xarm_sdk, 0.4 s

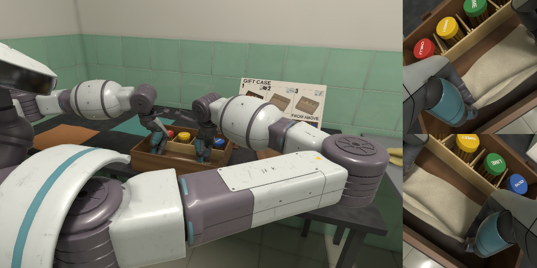R 641 -257 819, -41 -1 -91, 91 1 -41, 0, tips 21 47 154, 25 65 155, 9 56 78. L 654 -66 820, -41 6 -91, -90 14 42, 0, tips 21 -46 153, 25 -65 155, 9 -56 79. Base. Camera -124 -430 1334, 88 20 -43, 23 -97 3
right.set_servo_cartesian([641.1, -257.2, 818.7, -155.6, 0.0, 90.9])
right.set_gripper_position(0)
right.move_thumb(21.1, 46.9, 154.4)
right.move_index(24.9, 65.1, 155.2)
right.move_middle(8.9, 55.9, 78.4)
left.set_servo_cartesian([654.5, -65.6, 819.7, 155.4, -0.1, -98.7])
left.set_gripper_position(0)
left.move_thumb(21.4, -45.7, 153.3)
left.move_index(25.2, -64.5, 155.1)
left.move_middle(8.7, -55.8, 78.5)
base.move(0.0, 0.0, 0.0)

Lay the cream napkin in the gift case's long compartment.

right.set_servo_cartesian([641.1, -257.2, 818.8, -155.7, 0.0, 90.9])
right.set_gripper_position(44)
right.move_thumb(21.1, 38.1, 153.3)
right.move_index(23.0, 78.2, 155.6)
right.move_middle(8.9, 55.7, 89.5)
left.set_servo_cartesian([654.4, -65.6, 819.9, 155.4, -0.1, -98.7])
left.set_gripper_position(58)
left.move_thumb(21.4, -37.6, 153.4)
left.move_index(22.6, -80.7, 156.1)
left.move_middle(8.7, -55.6, 89.6)
